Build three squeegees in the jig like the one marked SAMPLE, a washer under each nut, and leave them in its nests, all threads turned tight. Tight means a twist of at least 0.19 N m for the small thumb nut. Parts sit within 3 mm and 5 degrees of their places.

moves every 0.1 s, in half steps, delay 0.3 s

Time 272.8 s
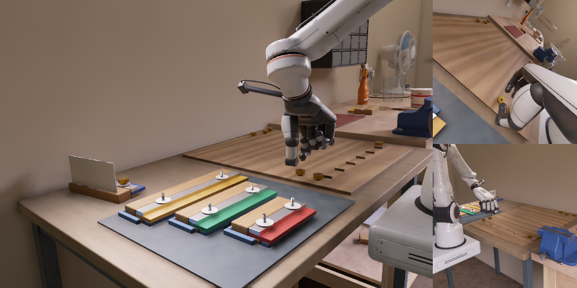C513 R549571471500600500554500584020t524538655i524596657m508562605r486557594l470555584e626452425

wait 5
R506506498
R508514500
R508524500498498500500
R508528500
R508526500500500500500
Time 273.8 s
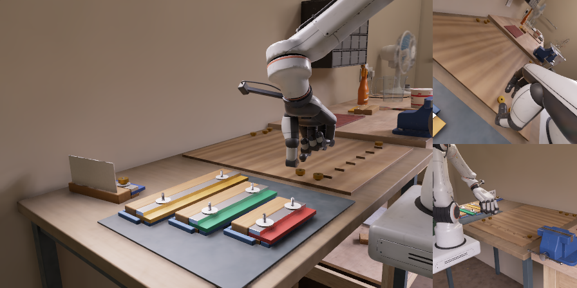C513 R549572471500600500554500584020t524538655i524596657m508562605r486557594l470555584e626452425

R506520500
R504514498
R502508498
R502504498
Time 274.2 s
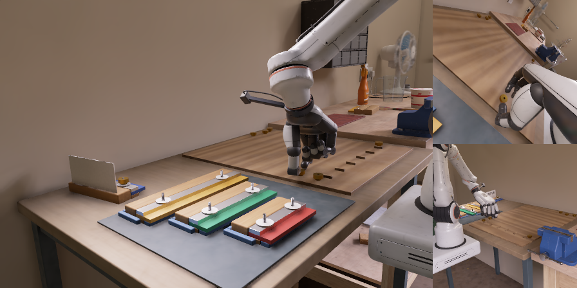C513 R550578472500600499554501584020t524538655i524596657m508562605r486557594l470555584e623452425

hold
hold
Ri500499500
hold
R502502498t500503500i500497500
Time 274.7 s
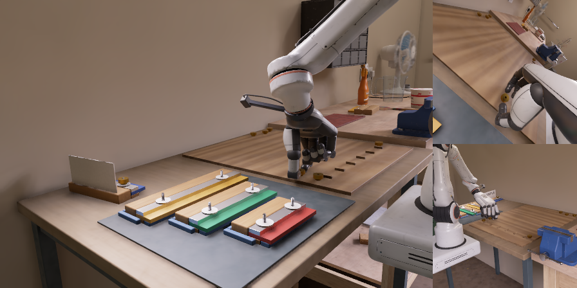C513 R550579472500600499554500584019t524538655i524595657m508562605r486557594l470555584e622452425

Rt500505500i500494500
hold
Ri501494500
Rt500502500i501494500
Ri501494500
Rt500502500i500494500
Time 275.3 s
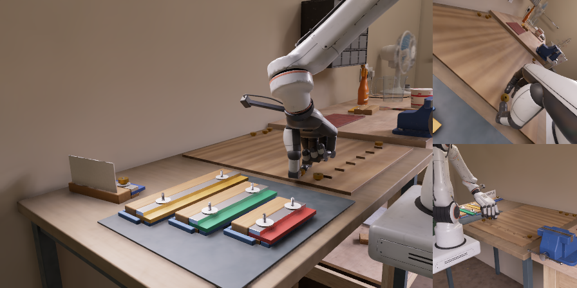C513 R550579472500600499554500584012t524543655i524591657m509562605r486557594l470555584e622452425

Rt500503500i500498500
Rt500499499i500499499
Rt501502498i501496498m500500499r500500499l500500499
Rt501505498i501493497m500500495r500500496l500500496
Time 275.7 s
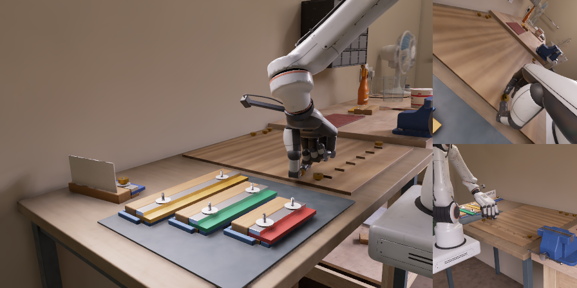C513 R550579472500600499554500584009t524544655i525587657m509562605r486557594l470555584e622452425

Rt501507498i501492497l501501496
Rm500500495r500500496l501501496
R504502498t500508497i501493497m500500496r500500496l501501496
Rm500500496r499500496
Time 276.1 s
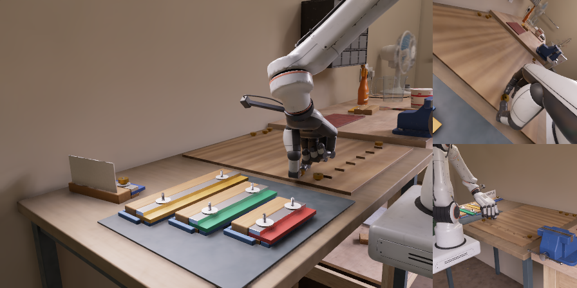C513 R550579472500600499554500584007t525545654i525585656m509562601r486557590l470556581e622452425

Rm500500496r499501496l500501497
Rt501507498m500500496r500501496l500501497
Rm500500496r500501496l500501497
R502504498m500500496r500501496l500501497
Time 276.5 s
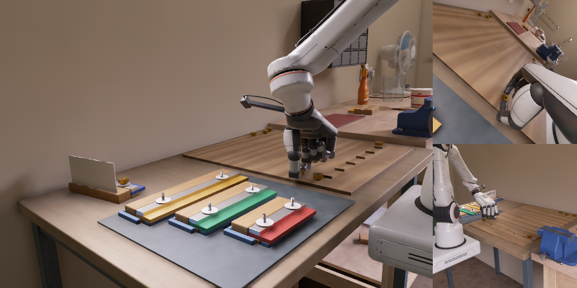C513 R550579472500600499554501584006t524545654i525584656m509562596r486557586l470557577e622452425

hold
R502502498m500502497r499502498l500501498
hold
hold
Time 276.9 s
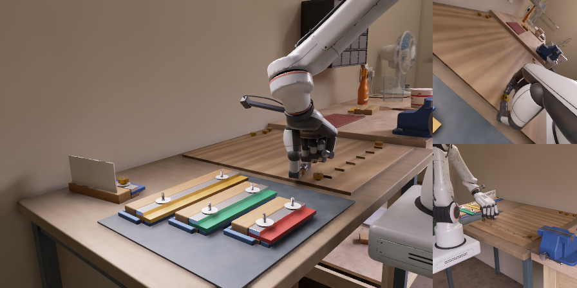C513 R550579472500600499554500584007t524545654i525584656m509562591r486558581l469559573e622452425

R504500498r500502499
R504494498
R502484498
R500470500
R502456498
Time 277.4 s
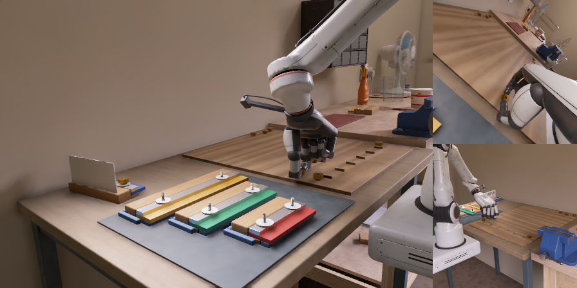C513 R550579472500600499554500584008t524545654i525585656m509564589r486560580l469559572e622452425

R504442498
R500432494500498500500
R497430486500494500500
R491442466502484500500
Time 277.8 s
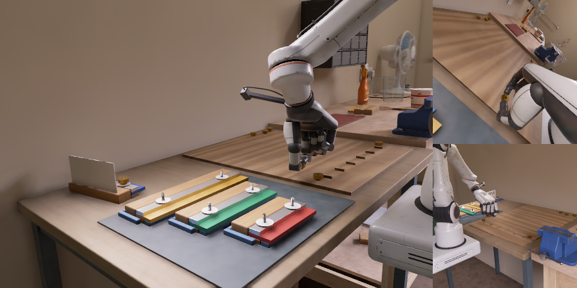C513 R550571471500600499554501584008t524545654i525585656m509564589r486561579l469559572e629452424

R486456443502472500500
R478476415500458498500
R472492397500448498500
R469500387498444500500
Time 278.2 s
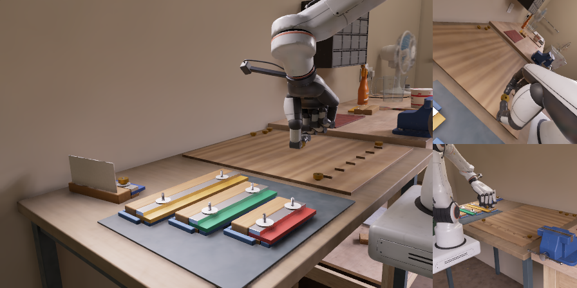C513 R549559468499600500549501587008t524545654i525585656m509564589r486561579l469559572e636452424

R469500381496442500500
R467500378496440500500
R467504380496440502500
R471510391496446502500
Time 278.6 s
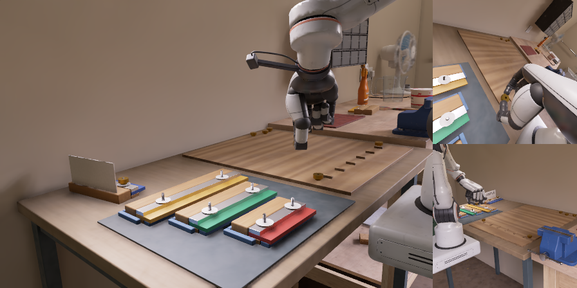C513 R542555445500600501510499600008t524545654i525585656m509564589r486561579l469559572e642453429

R476518403496452500500
R483532429494464500500
R490542452494476500500
R497544476496488502500
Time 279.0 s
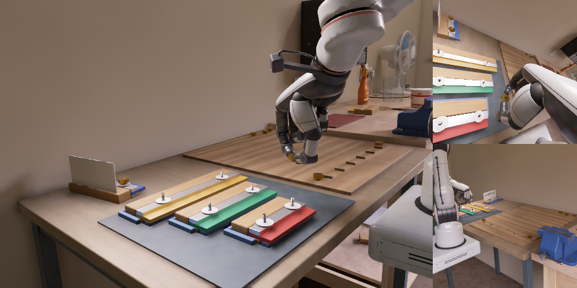C513 R535556421500600502469498595008t524545654i525585656m509564589r486561579l469559572e638453431

R500542490
R504530496
R504518498
R504506498498500500500
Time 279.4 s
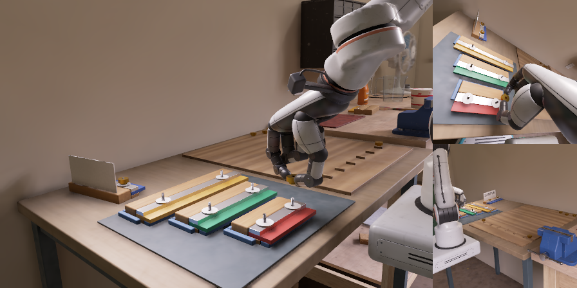C513 R533564412500600501455499589008t524545654i525585656m509564589r486561579l469559572e633452429

hold
hold
hold
hold
